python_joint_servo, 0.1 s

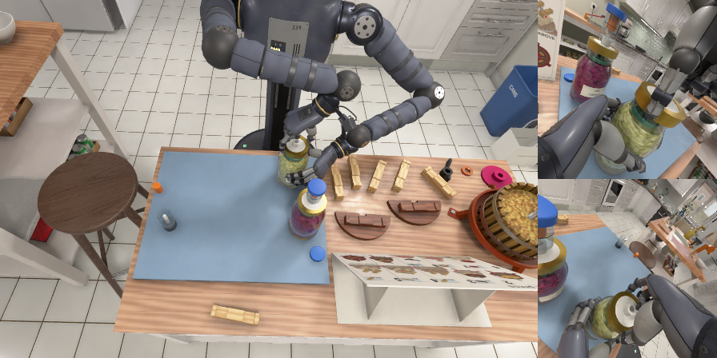R joints 105 -12 -100 81 93 -115 158, 450 74 189, 1 0 -100, 34 -94 1, 45, tips 2 5 123, 20 86 126, 6 44 66, -10 41 59, -21 40 53. L joints 22 58 -49 122 58 -17 70, 451 76 96, -5 -91 -41, -100 5 0, 88, tips 13 9 123, 22 -94 126, 4 -94 126, -12 -94 122, -28 -90 109. Torso joints 653. Base. Camera 999 43 874, -53 -4 -85, -14 99 4
right.servo_j([1.825, -0.201, -1.737, 1.415, 1.620, -2.010, 2.762])
right.gripper.move(0.045)
right.move_thumb(0.002, 0.005, 0.123)
right.move_index(0.020, 0.086, 0.126)
right.move_middle(0.006, 0.044, 0.066)
right.move_ring(-0.010, 0.041, 0.059)
right.move_little(-0.021, 0.040, 0.053)
left.servo_j([0.387, 1.019, -0.854, 2.129, 1.019, -0.298, 1.218])
left.gripper.move(0.088)
left.move_thumb(0.013, 0.009, 0.123)
left.move_index(0.022, -0.094, 0.126)
left.move_middle(0.004, -0.094, 0.126)
left.move_ring(-0.012, -0.094, 0.122)
left.move_little(-0.028, -0.090, 0.109)
torso.move(0.653)
base.move(0.000, 0.000, 0.000)

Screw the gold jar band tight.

right.servo_j([1.822, -0.201, -1.735, 1.410, 1.631, -2.015, 2.779])
right.gripper.move(0.030)
right.move_thumb(0.025, 0.042, 0.118)
right.move_index(0.019, 0.050, 0.118)
right.move_middle(0.006, 0.044, 0.064)
right.move_ring(-0.010, 0.041, 0.057)
right.move_little(-0.021, 0.041, 0.052)
left.servo_j([0.336, 0.999, -0.802, 2.139, 0.938, -0.321, 1.276])
left.gripper.move(0.073)
left.move_thumb(0.016, -0.021, 0.127)
left.move_index(0.021, -0.075, 0.126)
left.move_middle(0.004, -0.081, 0.125)
left.move_ring(-0.012, -0.089, 0.122)
left.move_little(-0.027, -0.090, 0.109)
